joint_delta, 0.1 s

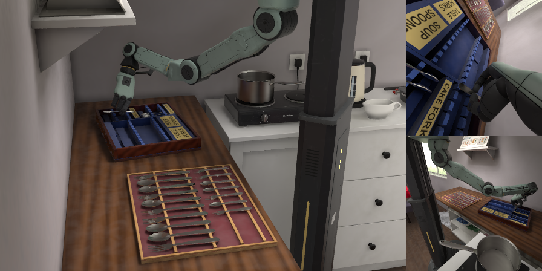R joints 10 51 48 36 -106 -134, 752 -8 73, 36 10 -93, -55 82 -12, 0, tips 23 44 129, 25 66 130, 8 54 78, -13 51 69. Torso joints 682. Base. Camera -508 1581 813, 44 -81 -39, -88 -48 0

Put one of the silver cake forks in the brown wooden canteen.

R500499498499503498500t501504497i500499500m500499500r500500500 B500500500
